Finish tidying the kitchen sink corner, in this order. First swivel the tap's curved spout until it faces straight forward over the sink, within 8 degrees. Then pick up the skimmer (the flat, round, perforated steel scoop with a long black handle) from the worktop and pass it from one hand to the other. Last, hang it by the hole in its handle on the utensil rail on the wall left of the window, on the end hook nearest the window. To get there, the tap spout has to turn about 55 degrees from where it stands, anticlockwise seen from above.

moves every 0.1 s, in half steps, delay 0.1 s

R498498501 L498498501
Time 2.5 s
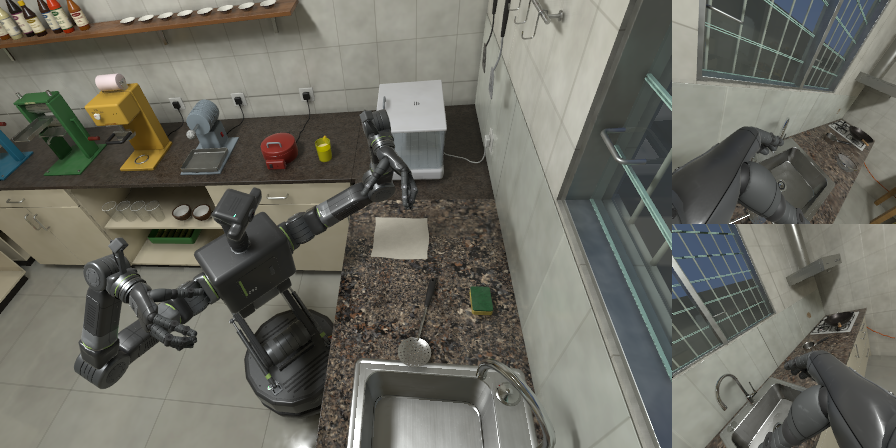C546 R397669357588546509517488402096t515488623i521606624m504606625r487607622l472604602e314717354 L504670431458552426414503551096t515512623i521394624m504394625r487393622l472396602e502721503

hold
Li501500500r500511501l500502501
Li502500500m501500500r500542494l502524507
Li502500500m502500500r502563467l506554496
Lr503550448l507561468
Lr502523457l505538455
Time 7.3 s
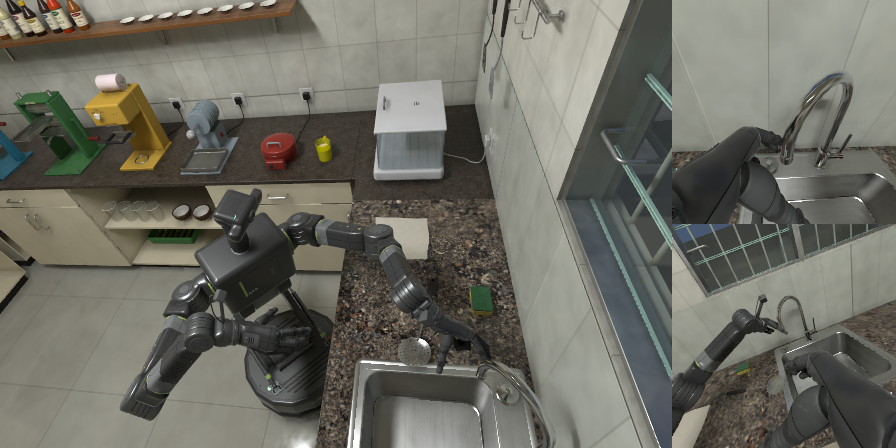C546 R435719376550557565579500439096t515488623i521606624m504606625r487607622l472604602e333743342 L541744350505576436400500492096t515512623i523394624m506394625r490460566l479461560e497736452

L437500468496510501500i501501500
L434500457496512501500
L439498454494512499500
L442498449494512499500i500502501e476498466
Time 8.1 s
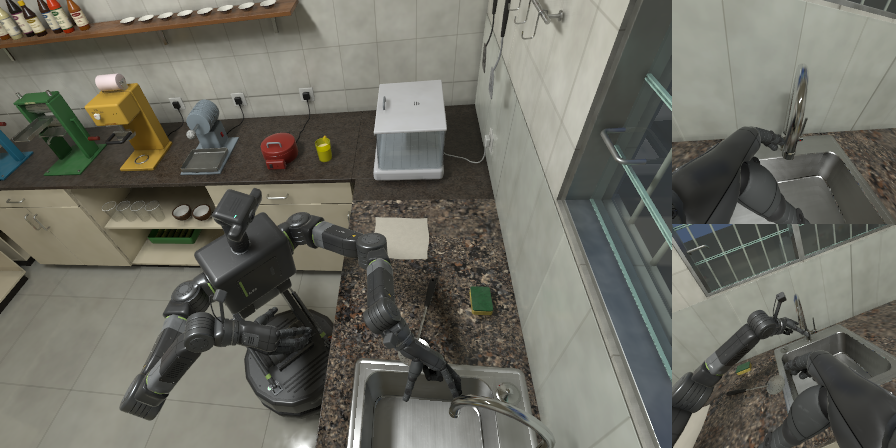C546 R435719376550557565579500439096t515488623i521606624m504606625r487607622l472604602e333744342 L518744331496572430400500506096t515512623i524395624m506394625r490460566l479461560e490737441

L480498448497510500500
L488498469497506500500
hold
hold
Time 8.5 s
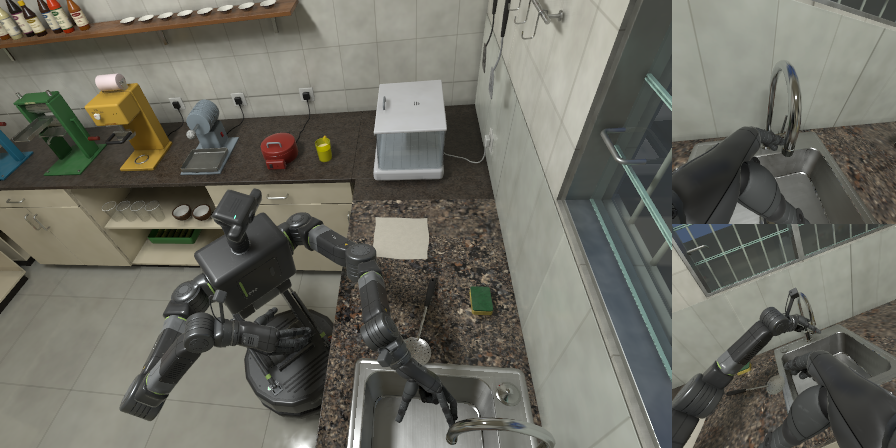C546 R435719376551557565579500439096t515488623i521606624m504606625r487607622l472604602e333743342 L514744320491570429401500512096t515512623i524394624m506394625r490460566l479461560e482736432

hold
hold
Li500499500
L501498504
hold
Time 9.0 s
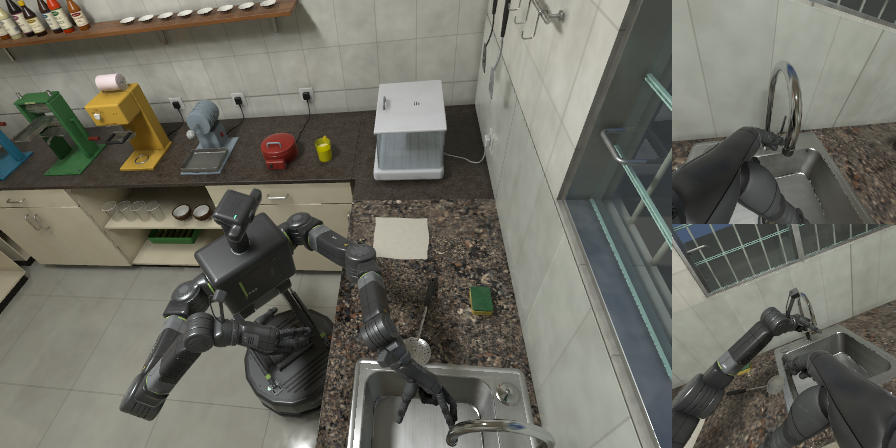C546 R435719376551557565579500439096t515488623i521606624m504606625r487607622l472604602e333743342 L514744320491570429401500512096t515512623i524395625m506394625r490460566l479461560e482736432

hold
L499498506
hold
hold
L502492529
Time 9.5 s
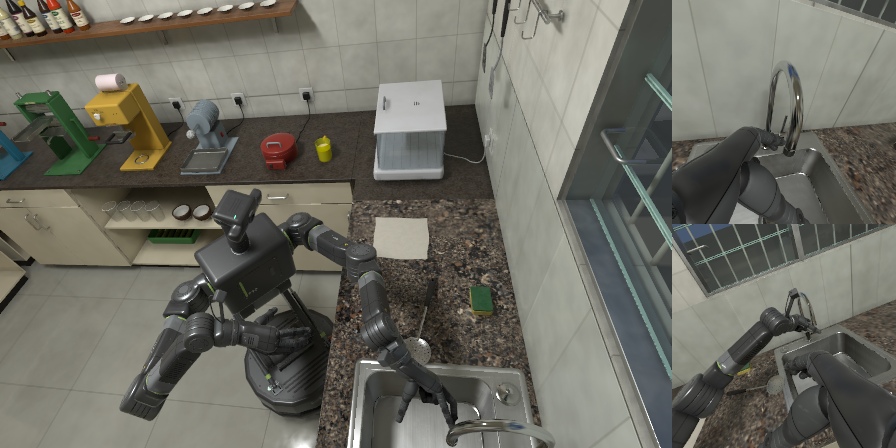C546 R435719376550557565579500439096t515488623i521606624m504606625r487607622l472604602e333743342 L514744321491570429401500512096t515512623i524396625m506394625r490460566l479461560e482737433

L506488556
L512492587501496502500
L512506600504494505500e565508584
L511526605506490505500
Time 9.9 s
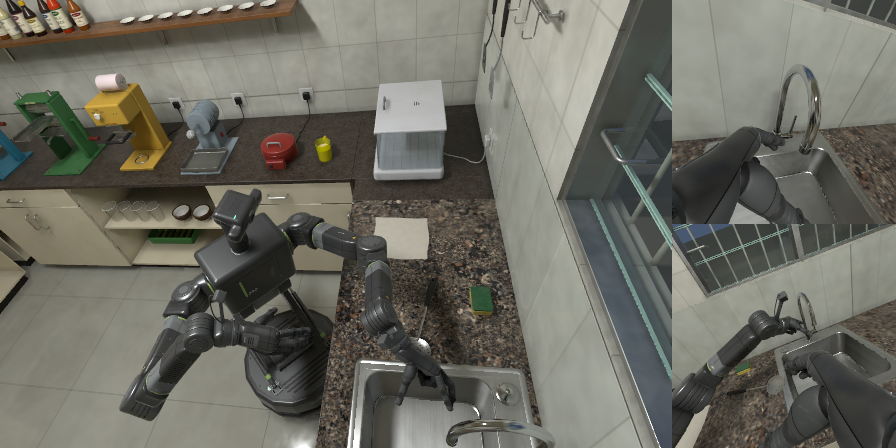C546 R435719376550557565579500439096t515488623i521606624m504606625r487607622l472604602e333743342 L515743333492570429401499510096t515512623i524396625m506394625r490460566l479461560e491738442

L507542601508488507500
L505552598509486508500
L505552598509486508500
L505552598509488508500e532522574
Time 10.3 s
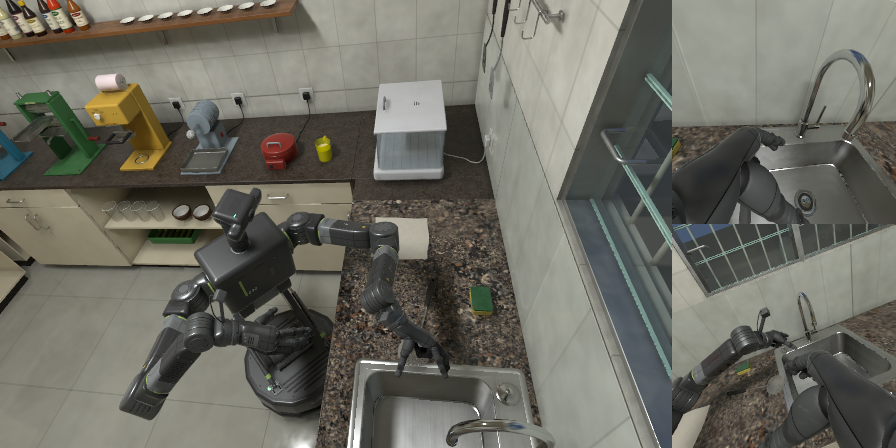C546 R435719376550557565579500439096t515488623i521606624m504606625r487607622l472604602e333743343 L516752353495573432400495501096t515512623i524396625m506394625r490460566l479461560e502742459

L505554598511488507500e526516573
L506552599511486507500
L505550598509486508500
L505554598509486508500
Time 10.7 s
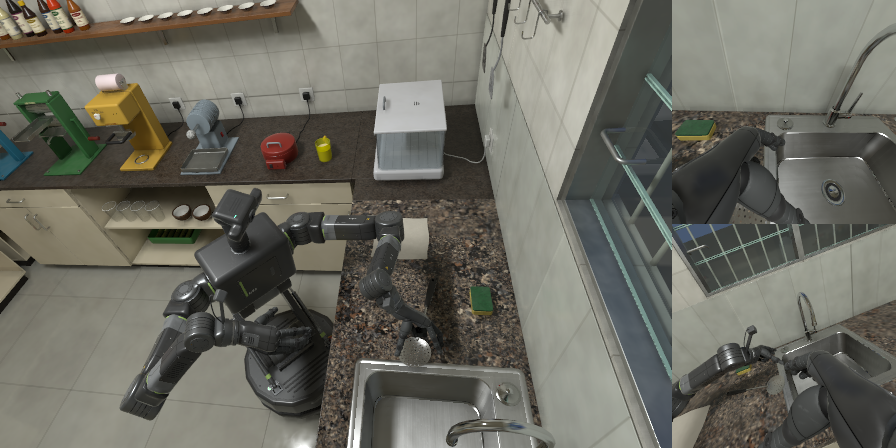C546 R435719376550557565579500439096t515488623i521606624m504606625r487607622l472604602e333743342 L518763373498577436401490491096t515512623i524396625m506394625r490460566l479461560e507746474

L504554593509488505500
L502558587509488505500
L499558577508490507500
L497562561506492505500e500516553
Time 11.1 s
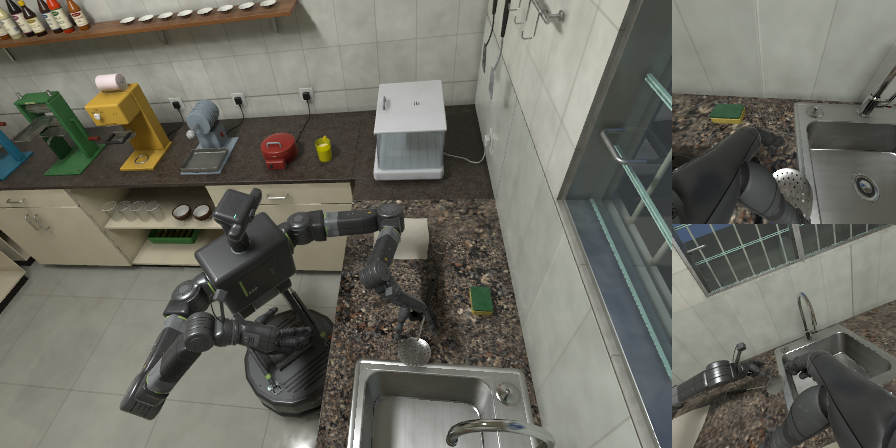C546 R435719376550557565579500439096t515488623i521606624m504606625r487607622l472604602e333743342 L518775392500580440403486482096t515512623i524396625m506394625r490460566l479461560e509751489

L493564546505494504500
L489560529
L489554516501498502500
L493530508
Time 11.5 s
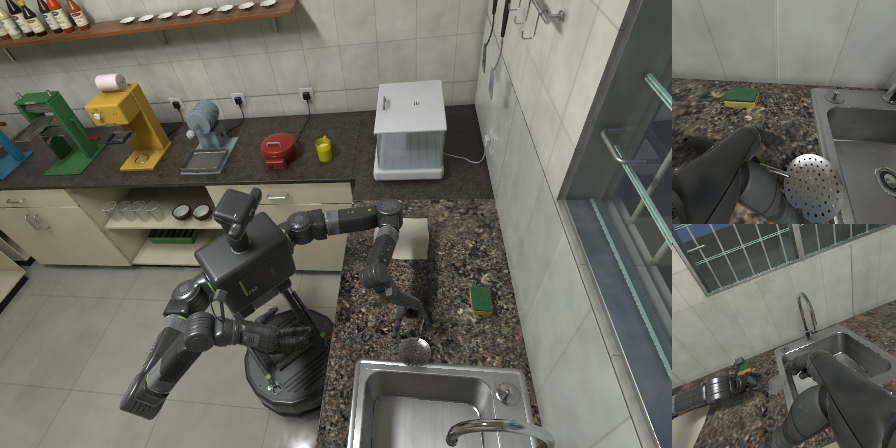C546 R435719376550557565579500439096t515488623i521606624m504606625r487607622l472604602e333743343 L517788400500582442404485478096t515512623i524396625m506394625r490460566l479461560e509755498

L497510502
hold
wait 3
L497496500
L496496498
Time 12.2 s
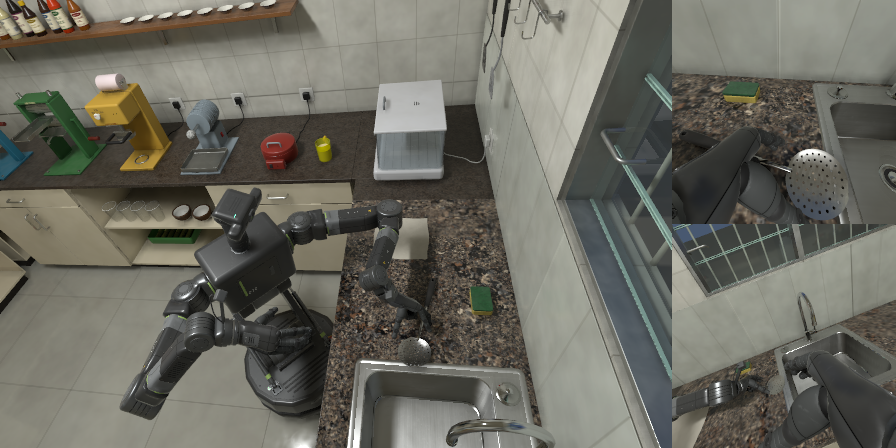C546 R435719376550557565579500439096t515488623i521606624m504606625r487607622l472604602e333743343 L517791401500582442404484478096t515512623i524396625m506394625r490460566l479461560e509757499

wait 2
L498496501
hold
L498504501
L497518502
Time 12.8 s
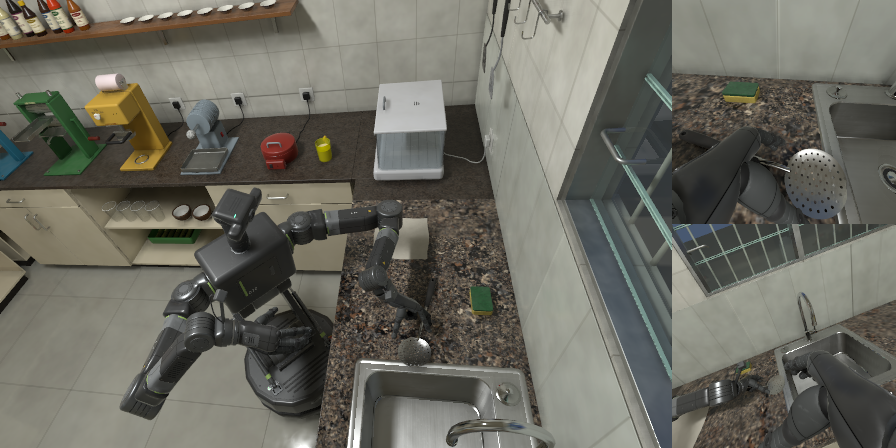C546 R435719376550557565579500439096t515488623i521606624m504606625r487607622l472604602e333743343 L516791400500582442404484478096t515512623i524396625m506394625r490460566l479461560e509757498

L492526503
L485520504
L478512507
L472504509500498500500
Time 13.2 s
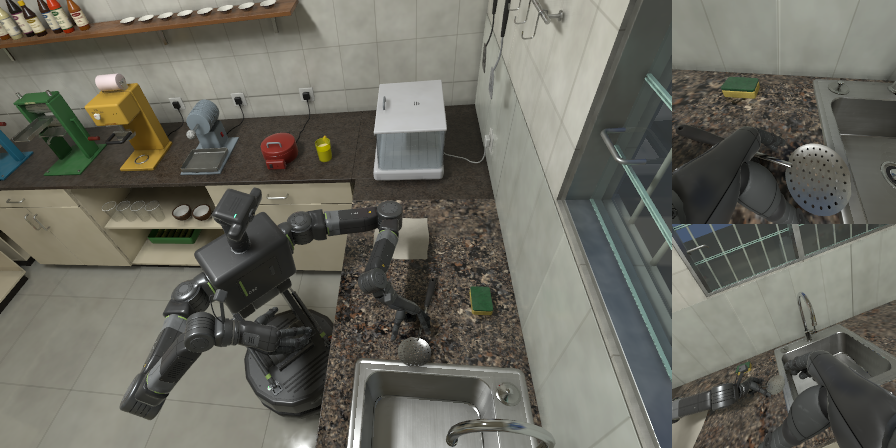C546 R435719376550557565579500439096t515488623i521606624m504606625r487607622l472604602e333743343 L515795401500582442404484478096t515512623i524396625m506394625r490460566l479461560e509758499

L466500509
L459496509
L456496512e501494492
L454498513
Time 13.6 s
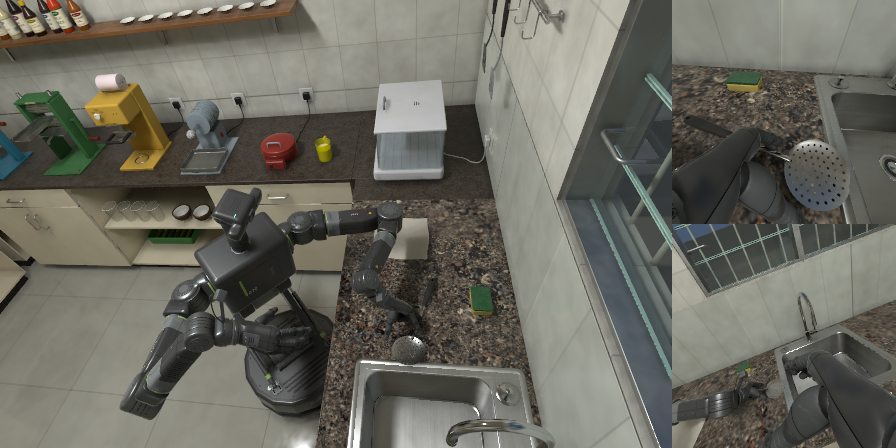C546 R435719376550557565579500439096t515488623i521606624m504606625r487607622l472604602e333743343 L509796402501582442404484477096t515512623i524396625m506394625r490460566l479461560e509759498

L454498513
L459498509
L472498506
hold
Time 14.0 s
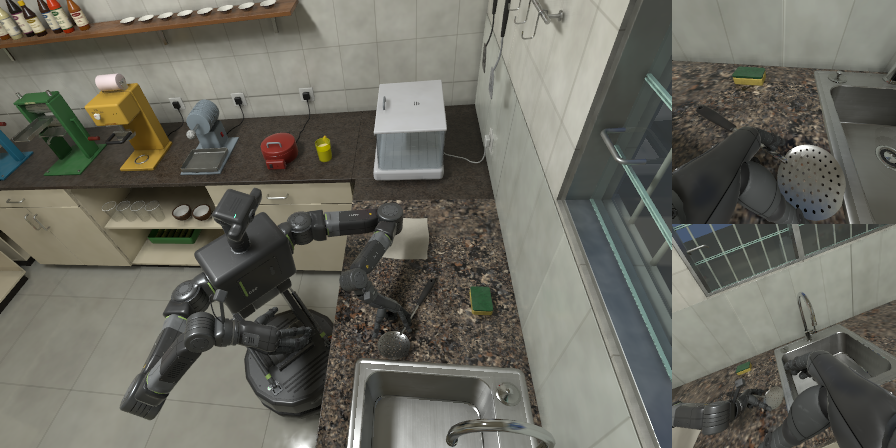C546 R435719376550557565579500439096t515488623i521606624m504606625r487607622l472604602e333743342 L500796404501582442404484477096t515512623i524396625m506394625r490460566l479461560e509759496

hold
L498498501
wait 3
Ri499500500m500493500r500499500
Ri497500500m500467494r500480501l501492504
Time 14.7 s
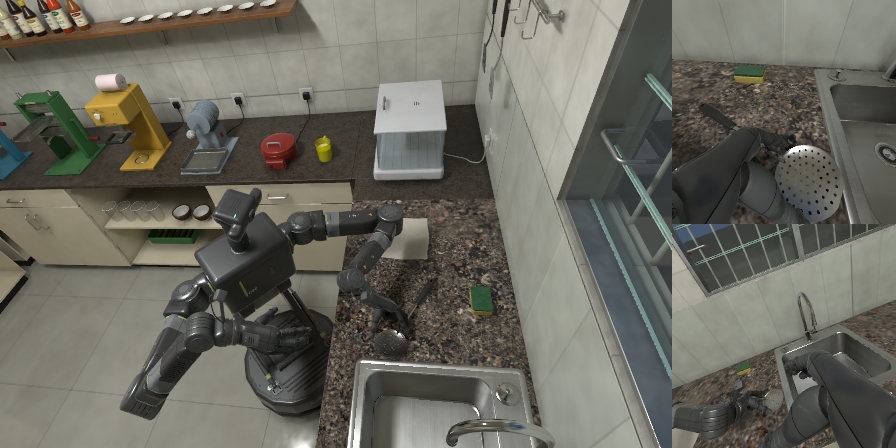C546 R435719376550557565579500439096t515488623i521606624m504606625r487607622l472604602e333743342 L498796405501582442404484477096t515512623i524396625m506394625r490460566l479461560e509759495

Ri495500500m501445473r501448487l503463506
Ri495500500m502450457r502438457l507439486
Rm502473461r502459447l506447460
Rr502487461l504474456
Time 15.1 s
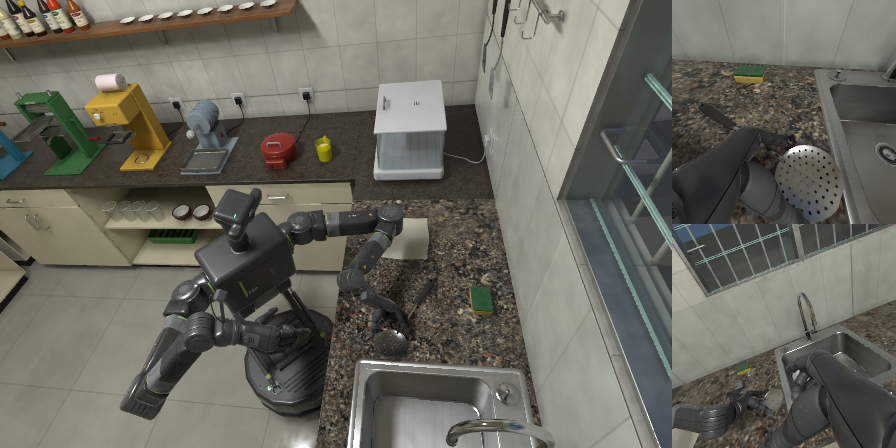C546 R435719376550557565579500439073t515488623i516605624m505547591r489544594l476551600e333743342 L498796405501582442404484477096t515512623i524396625m506394625r490460566l479461560e509759495

Rm500498493r501499488l500496474
Rm500499495r500500498l500500492
Rt500501500i500496501r500500497l501501495 L498496501t500499500i500501500m500501500
Rt500506502i500488502 L504478505501500502500t500494502i500507501m500507500
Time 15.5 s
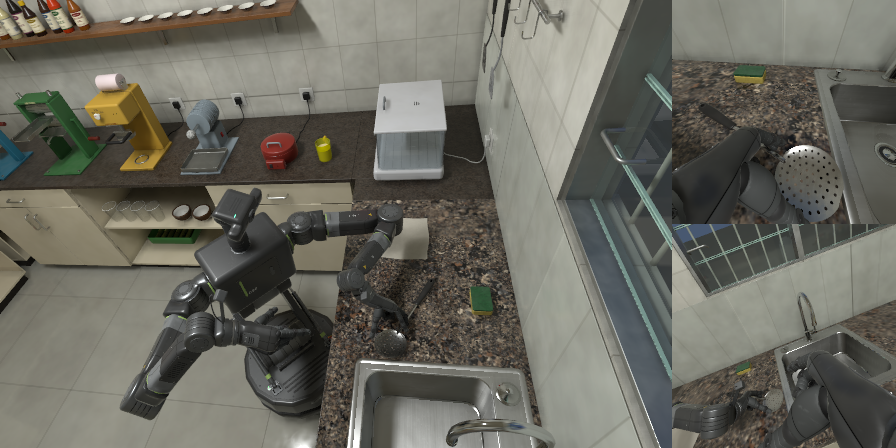C546 R435719376550557565579500439072t515488623i515605624m506543576r490540569l478538563e333743342 L498796405501582442404484477096t515512623i524396625m506394625r490460566l479461560e509759495

Rt500512501i500483497m500500499 L513450507t500489501i500511500m500512500
Rt500514500i500486494l500500499 L531424507499500498500t500485501m500512500
Rt500511498i500489488 L547408502494502495500i500504498m500512500e498466524
Rt500509493i501489486 L562408498489504489500t500490500i500506499m500512500e497470532
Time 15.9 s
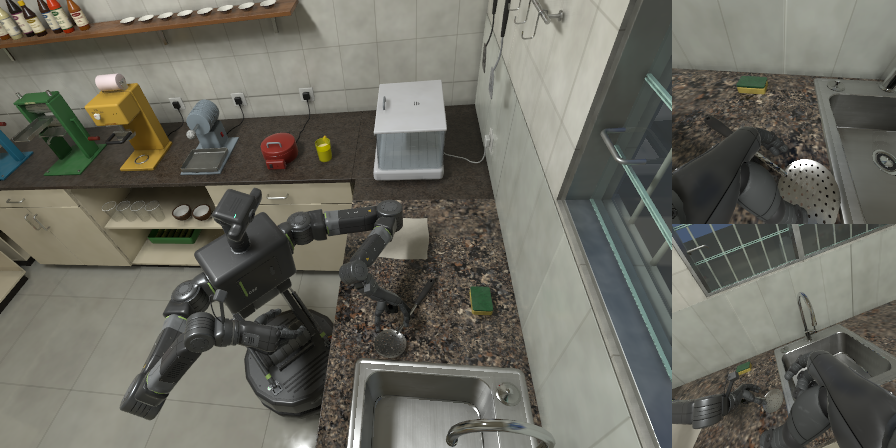C546 R435719376550557565579500439048t515502624i515586620m506543575r490540566l479539560e333743342 L503785405501582442404485477076t515499625i523408626m506406625r490460566l479461560e509756497

Rt500511486i501489489 L571414493484506482500t500490500i500511500m500512500e496480534
Rt500510485i501490495 L578418490482506476500i500505500m500502500r500500499l500500499e496490534
Rt501510489i501491499 L581420490481506472500t500501500m500501500e496494534
Rt501511495i501495500 L582422497481506466500t500499500i500503500m500502500e494496535
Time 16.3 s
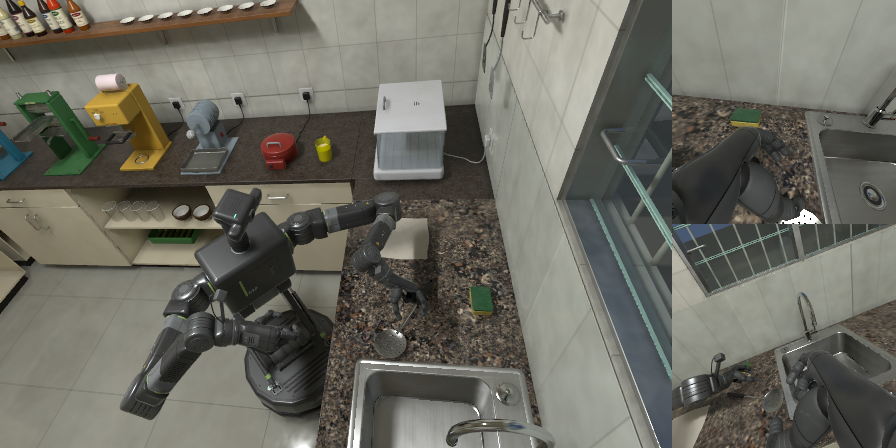C546 R435719376550557565579500439028t516515610i517572608m506543575r490540566l479539560e333743342 L518768404508574433402495482057t515488625i523416625m506416625r490460566l479461560e508751504

Rt501510498i500496500 L581424503483506465500t501487499i500508500m500508499r500500499e494500535
R506504505498500501500t500501499i500498499 L579422507487506460500t500501500i500501500m500501500r500500501e493498531
R517514509497500502500t500504498i501492496m500500498r500500498l500500498 L580422511488506456500t500501500i500501500m501500500r500500501
R532526515494500505500t500498500i500499500m500501500r499500500l500500499 L578422518492506451500t499504500i500499500
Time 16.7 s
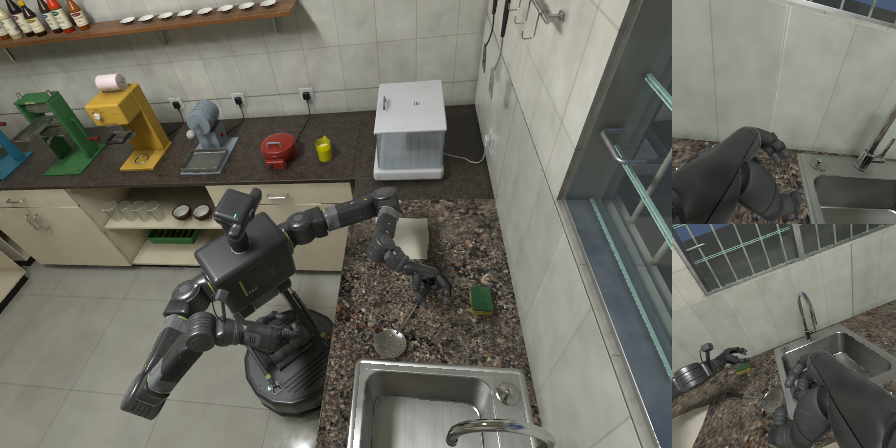C546 R436720377550558564579500439017t517523606i517567607m506543574r490540566l479539560e334743342 L536752404523563426403520486050t515485625i523420625m506420625r490460566l478461559e507750511

R543538522491500507500t501503500m500500501r500500501l500500501 L576422527497506447500
R550542525489498509500t500503499i500499500m500500501r500500501l500500501 L573422532503506442500
R554544527489500509500t501512496i502489495m500500497r500501498l500500498 L569420537508506435500m499500500
R555546525489500509500t500501500i500501500m500500499r500501500l501500500 L561426539513506432500
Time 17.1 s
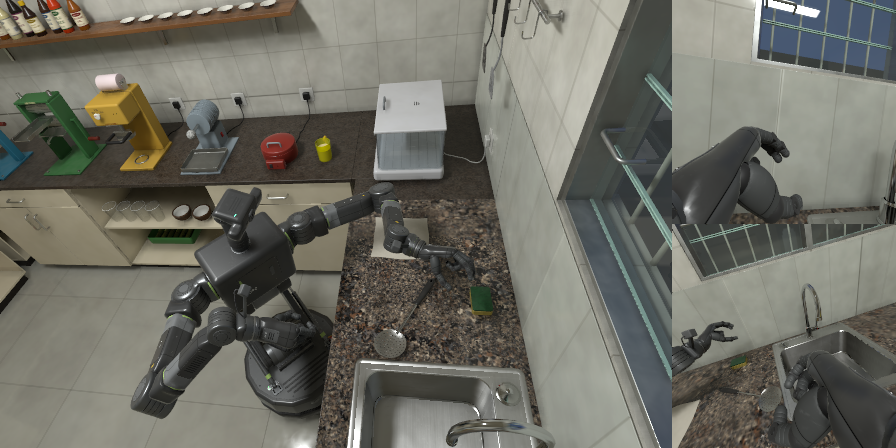C546 R446728381546565561580500439012t517527605i518564607m506543574r490540566l478539560e341743342 L553735409542551424417555491052t515487625i523420625m507420625r490460566l478461559e505751517

R554546527489500509500m500500501r500500501 L552434541520506428500
R554546527489500509500t500496503l500500501 L541446537526504429500
R554546527489500509500 L531456534532504430500
R554546527488500507500 L520470530537504433500
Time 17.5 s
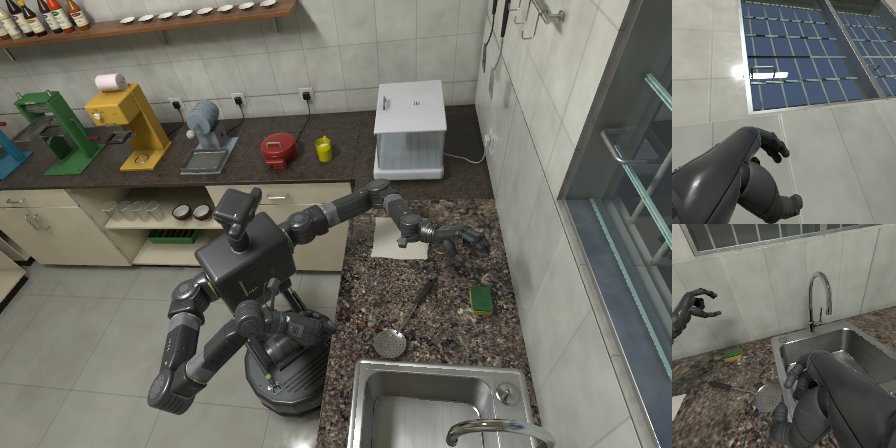C546 R457738386542572555580500439012t517528606i518566607m506543574r490540566l479539560e353742344 L564723418561537430453588506052t515486624i523420625m506420625r490460566l478461559e503751524

R555546525488500507500e558490516 L515482526541506435500
R555546525489500509500 L506496518546506439500
R554546527489500509500 L504508515549506442500
R547542524491502507500 L500514510546508449500
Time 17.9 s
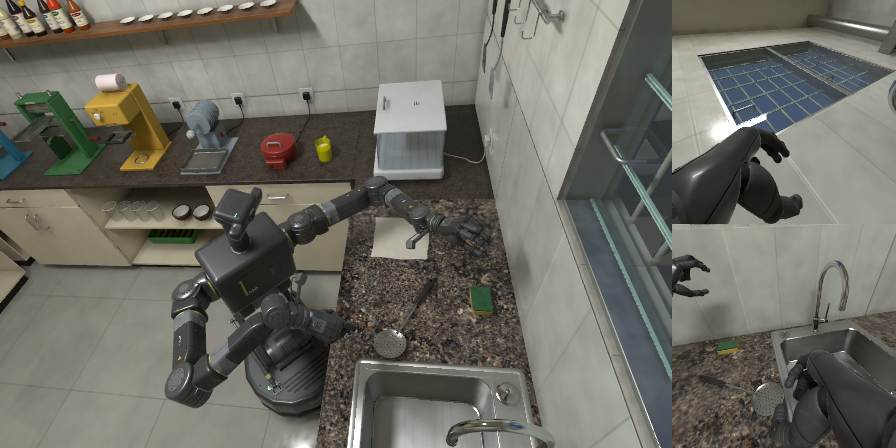C546 R469749391537579549580500440012t517528607i518566607m506543574r490540566l478539559e364741347 L568720423573528438496593537052t515486624i523420625m506420625r490460566l478461559e500752529

R539534518492502506500 L498520507539508459500
R533530517492500506500 L492518503536506465500
R531526517492500503500 L491518502532506470500
R527522515494500502500 L493516501530506477500
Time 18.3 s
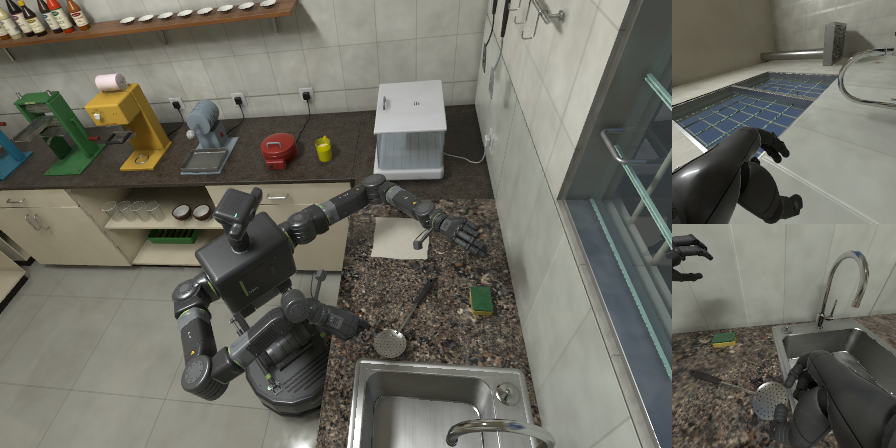C546 R478757395533583544580501440012t517528607i518566607m506543574r490540566l478539559e374741351 L569725424578523441524576561052t515487624i523420625m506420625r490460566l478461559e499751532

R524520512495500504500 L494520502530506480500
R523520513495500504500 L493520501528506481500
R525522513494500505500 L491526502531508478500
R538532519492500506500 L487538500544512471500
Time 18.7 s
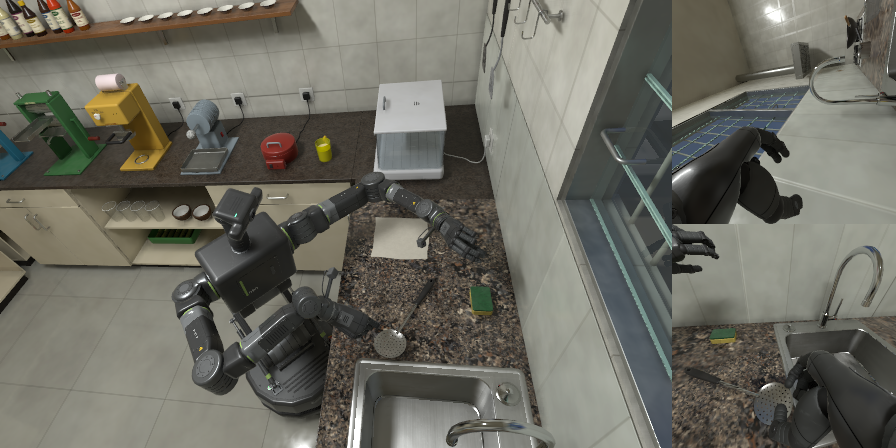C546 R483762398531586541580500440012t517528607i518566607m506543574r490540566l478539559e381741354 L568730424578523443537557573052t515487624i523420625m506420625r490460566l478461559e498749533

R548540523491500507500 L486550501556514464500
R555546528488500507500 L481556502565518463500
R554548527488500507500e558492549 L480556503566518464500e501480489
R554548527489500509500e554484554 L476552506567520466500
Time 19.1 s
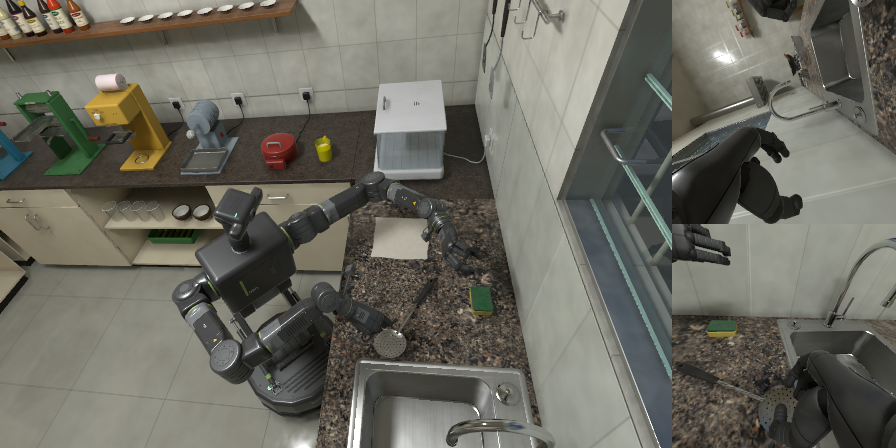C546 R494771403526590535580500440012t517528607i518566607m506543574r490540566l478539559e391741361 L565741425578527444554513583052t515487624i523420625m506420625r490460566l478461559e499749532

R551546524491500507500 L475546510568520467500
R547546524491500505500 L475542514569518472500
R540548525491500505500 L474532515570518473500
R532548521492502503500 L475516520570516473500
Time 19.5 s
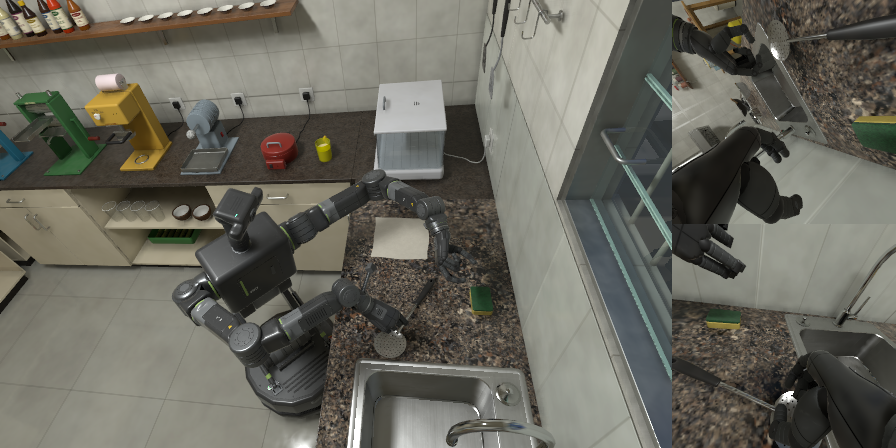C546 R504781408521594529580501440012t517528607i518566607m506543574r490540566l478539559e401741372 L561752427578536449562462569052t515487624i523420625m506420625r490460566l478461559e500744529

R526548520495500504500 L473502524572512472500
R522548518497500502500e529536534 L473484531571508470500e507448467
R518546517e523538530 L471466535569504469500e499440466
R511540514 L471444540568498467500e499444460
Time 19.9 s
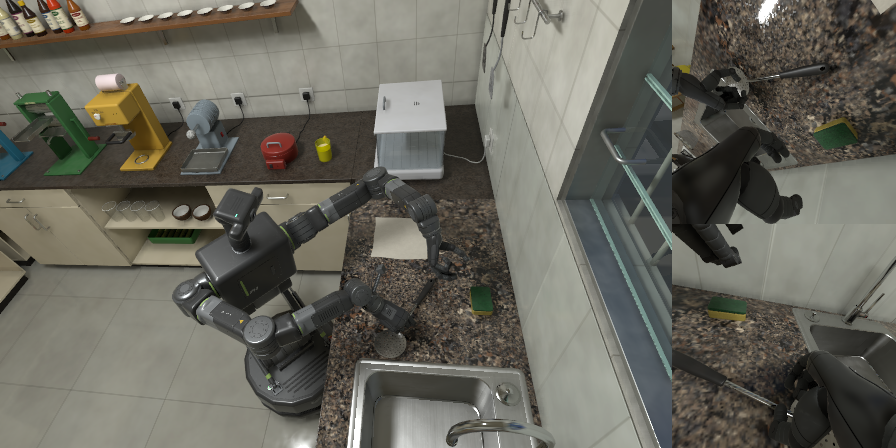C546 R510792412518595526580501440012t517528607i518566607m506543574r490540566l478539559e408746380 L557752433582542463555423534052t515487624i523420625m506420625r490460566l478461559e501736523

R506530511 L469432542564492468500e498450461
R502518506 L471432538554490471500e496456465
L476442528538490478500
L487468515519492488500
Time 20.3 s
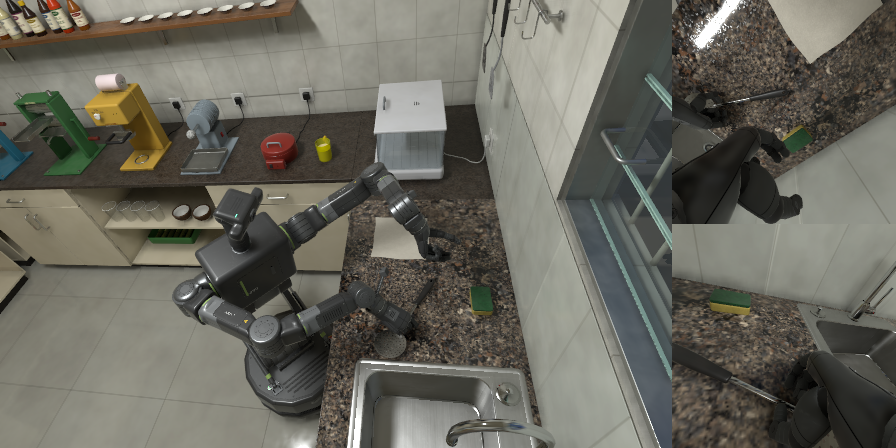C546 R512798413518595525580501440012t517528607i518566607m506543574r490540566l478539559e410751383 L552739442592535483536407499052t515487624i523420625m506420625r490460566l478461559e501725516

L494486505
hold
L497498500500500500500
hold
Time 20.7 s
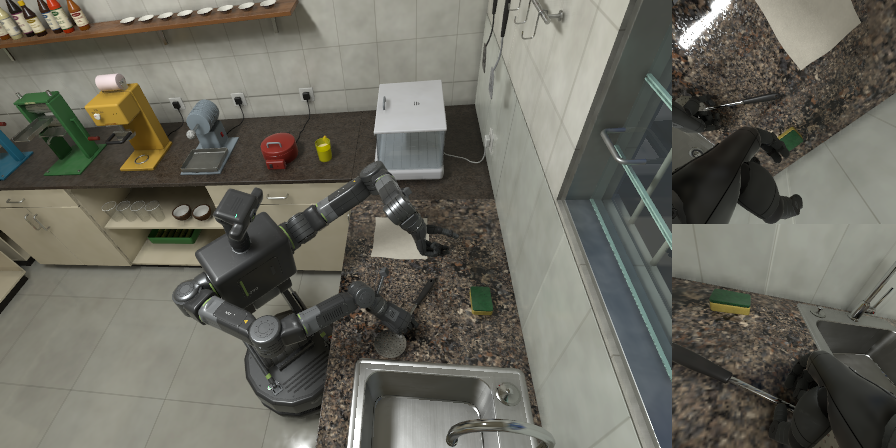C546 R512798413518595525580501440012t517528607i518566607m506543574r490540566l478539559e410751383 L551736443594533487533406496052t515487624i523420625m506420625r490460566l478461559e500723514

hold
R494496499 L494498499
R493494501
L494498499
hold
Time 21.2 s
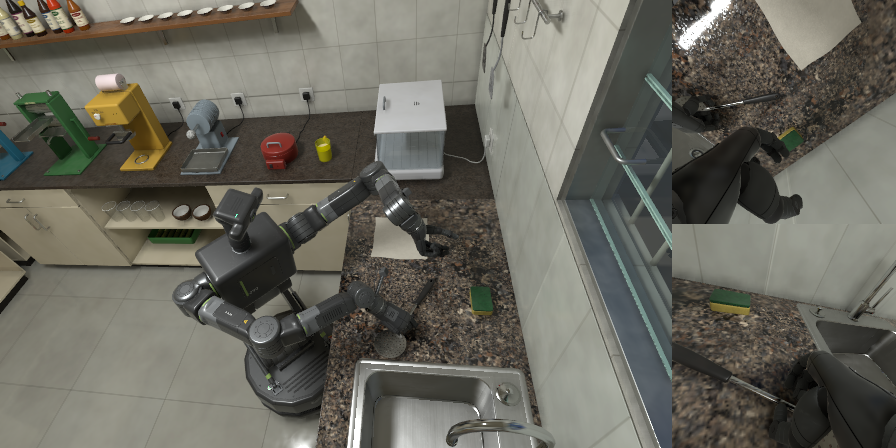C546 R511797413518595525580501440012t517528607i518566607m506543574r490540566l478539559e410750382 L551737443594533487533406496052t515487624i523420625m506420625r490460566l478461559e500723514

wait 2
R497504500
R498516501497500500500
R498524501
R498526501
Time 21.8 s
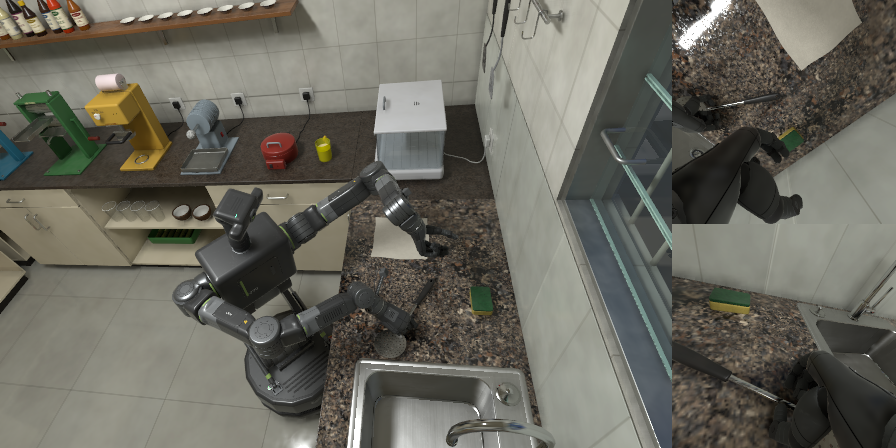C546 R512799413518595525580500440012t517528607i518566607m506543574r490540566l478539559e410751383 L551737443594533487533406496052t515487624i523420625m506420625r490460566l478461559e500723514

R497524500
R497522500
R497516502
R497510502
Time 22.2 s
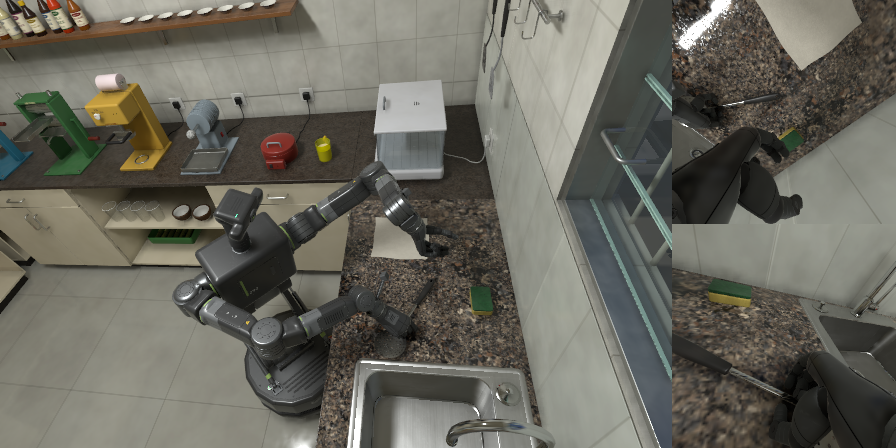C546 R512804413518595524580500440012t517528607i518566607m506543574r490540566l478539559e410754383 L551737443593533487533406496052t515487624i523420625m506420625r490460566l478461559e500723514

R498506501
R498504501
R498502501t499498501
hold
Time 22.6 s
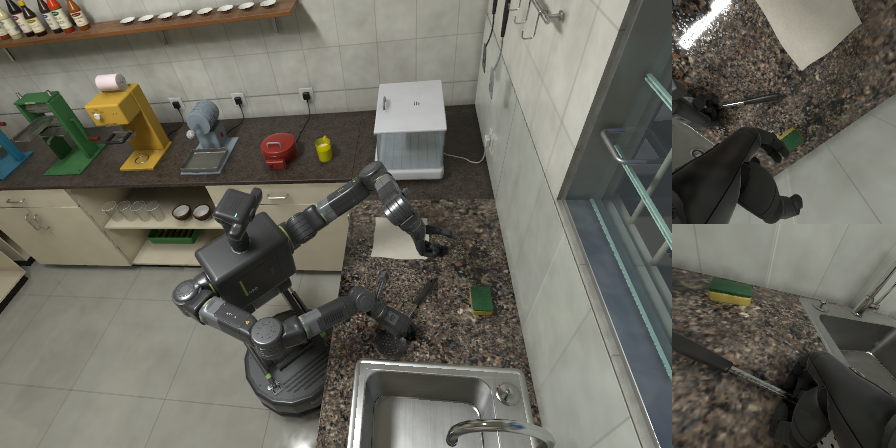C546 R512805413518595524580500440012t518528606i518566607m506543574r490540566l478539559e410754383 L551737443594533487533406496052t515487624i523420625m506420625r490460566l478461559e500723514

Ri499500501
Rt499498502
hold
Rt500504501i500496501
R496500501
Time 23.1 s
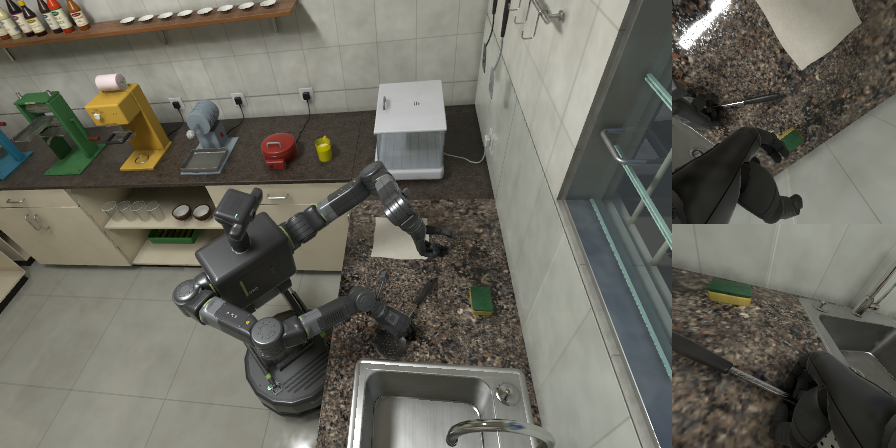C546 R512804413518595524580500440012t517528606i517566608m506543574r490540566l478539559e410754383 L551737443594533487533406496052t515487624i523420625m506420625r490460566l478461559e500723514

Ri500495500
Rt500503500i501495500
R497500500i501495500
Rt500502500i501495500
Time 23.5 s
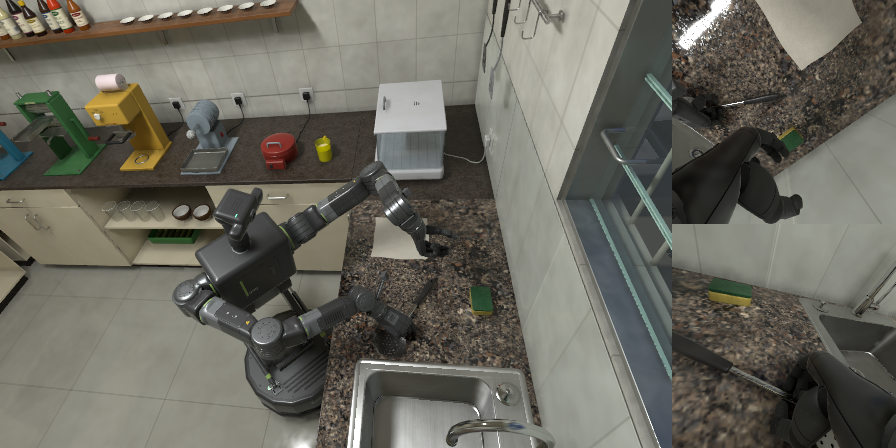C546 R512804413518595524580500440005t518532606i518560608m506543574r490540566l478539559e410754383 L551737443593533487533406496052t515487624i523420625m506420625r490460566l478461559e500723514

Rt500503500i501495500
R498498501t500503500i500495500
Rt500503500i500495500
R497500502t500500499i500498499
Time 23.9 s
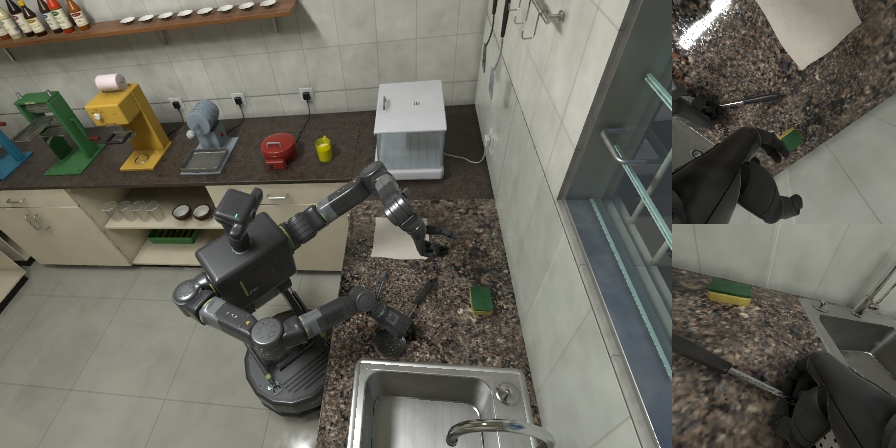C546 R512804413518595524580500440000t518534607i519555608m506543574r490540566l478539559e410754383 L551737443594533487533406496052t515487624i523420625m506420625r490460566l478461559e500723514

Rt500505497i501495496m500500498r500500498l501500498
R496500501t501509495i502491494m500500497r500500497
Rt501510495i502491494m500500497r500500497l501500497
Rt501509496i502491496m500500497r500500497
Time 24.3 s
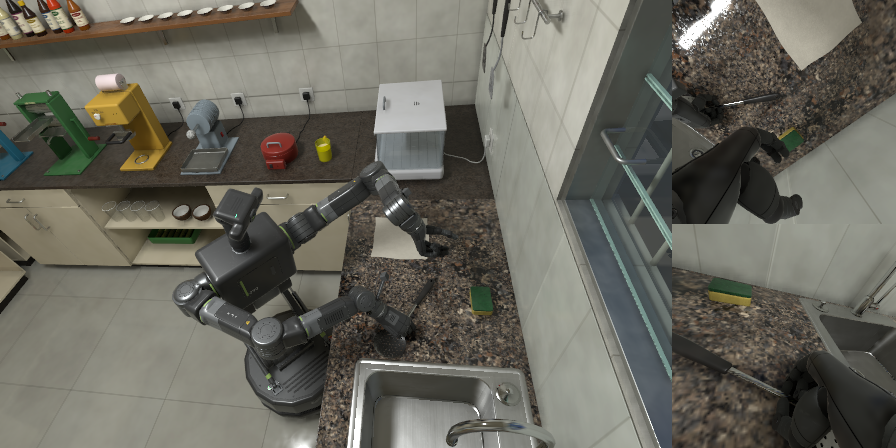C546 R512805413518595524580500440000t518535605i519554607m506543572r490540564l479539558e410754383 L551737443594533487533406496052t515487624i523420625m506420625r490460566l478461559e500723514

Rt500505498i500494498m500500497r500500497l501500497
Rt500504499i498496498m500500497r500500497
Rm500500497r500500497l500500498
R497496500m500500497r500500497l500500498
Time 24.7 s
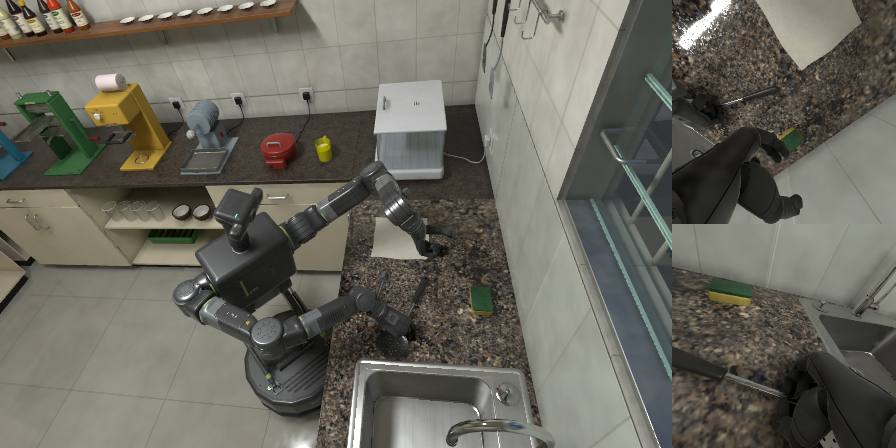C546 R512804413518595524580500440000t517535606i519554608m506543568r490540561l479539555e410754383 L551737443594533487533406496052t515487624i523420625m506420625r490460566l478461559e500723514

R497488500m500500497l500501498
R497480500m500500497r500501498l500501498
R496472501
R493464498m500501498r500501499l500501499
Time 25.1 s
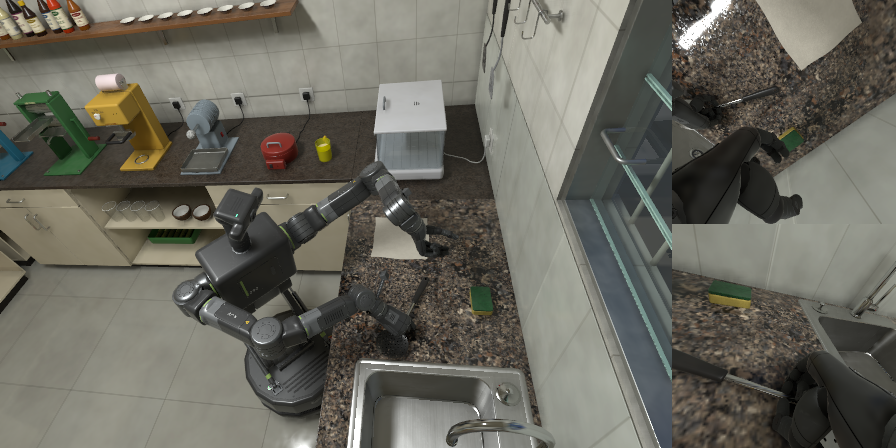C546 R512802413518595524580500440000t517535606i519554608m506543564r490540558l479540552e410753383 L551737443593533487533406496052t515487624i523420625m506420625r490460566l478461559e500723514

R490452490t501506497i501494497r499501499
R489444483500498500500t502507497m500501499l500501499
R487440477502496499500t502508496i502492495r500501499
R484440472502492499500t502509496i502491494r500501499 L488504497
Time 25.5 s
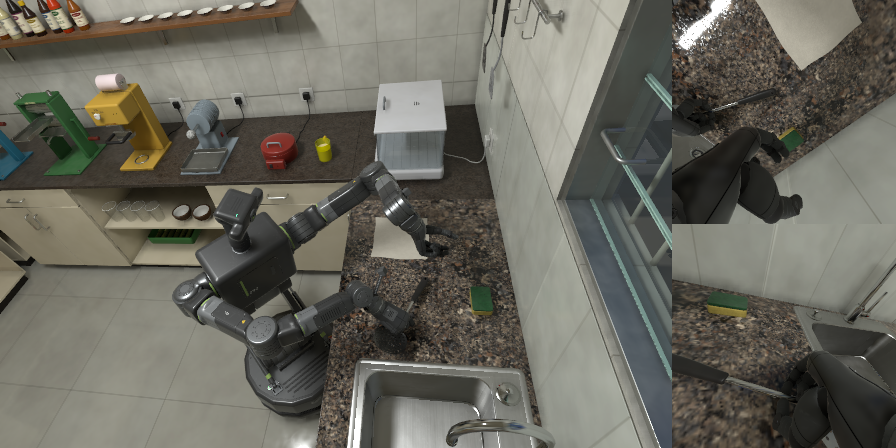C546 R510793411518595524580500441000t518535606i519554608m506545563r490541557l478541551e409748381 L551737443594533487533406496052t515487624i523420625m506420625r490460566l478461559e500723514

R480444465500490500500t501509495i502490493r500502499 L465514491497498500500
R480446458500488500500t501510495 L441528483493496501500
R480446455500488500500i502489493 L420540476490496500500
R479448453500486500500 L412546472490494500500
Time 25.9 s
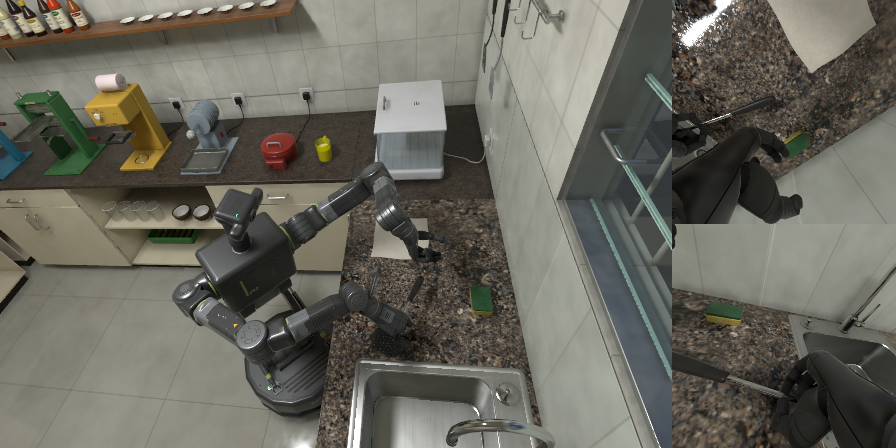C546 R507782403516595526584500446000t518536605i519554608m506545563r490543556l478542551e404743375 L543741440594533488533406499052t515487624i523420625m506420625r490460566l478461559e500723514

R477448454500486500500e474470477 L407548471489494499500e503496488
R478450456502486499500e475470481 L405548470489494499500e500488480
R481452459502488499500e481474485 L404548471489494499500e502486473
R484466469500490500500e487484490 L407550471488494501500e503486462
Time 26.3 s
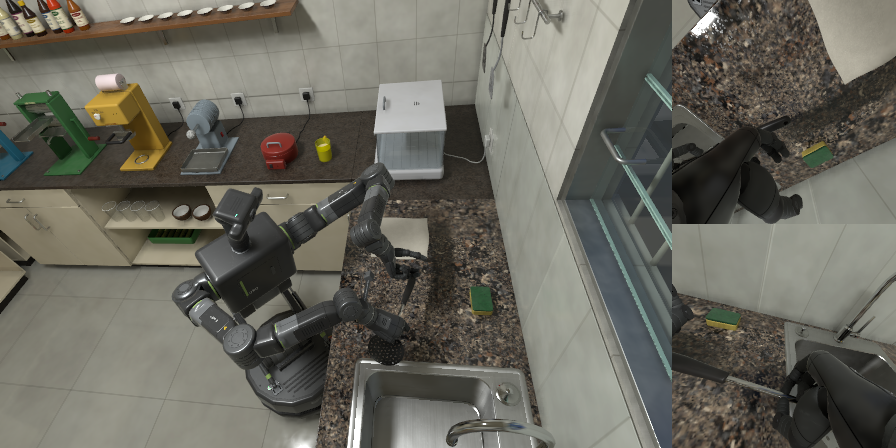C546 R503772394514595527589500455000t518536605i519554608m506545563r490543556l478542551e399738370 L524751434595530489531405508052t515487624i523420625m506420625r490460566l478461559e501723511

R491482485e495490496 L411550467488496501500e502484453
L420552466491496502500e501484443
R498498501 L432554464493496501500e500486434
L445550462
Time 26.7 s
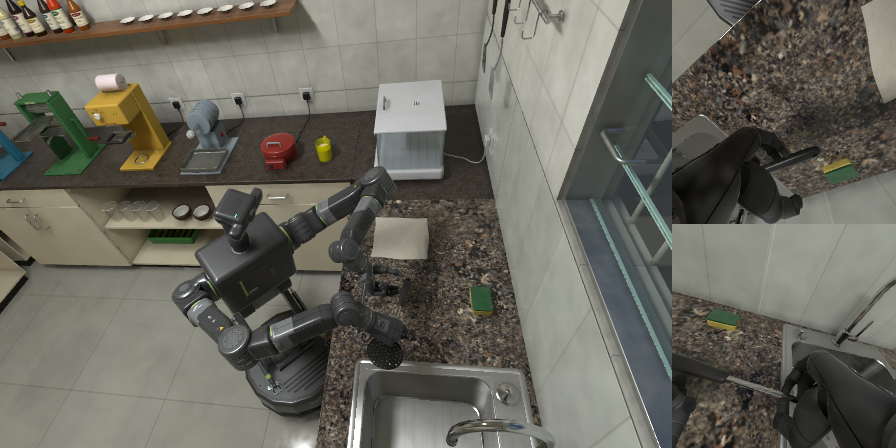C546 R502769391513595527591500458000t518536605i519554608m506545563r490543556l478542551e397736369 L507762427595530491531406515052t515487624i523420625m506420625r490460566l478461559e501719502

L459544463
L474532472498500501500
L487516487
hold
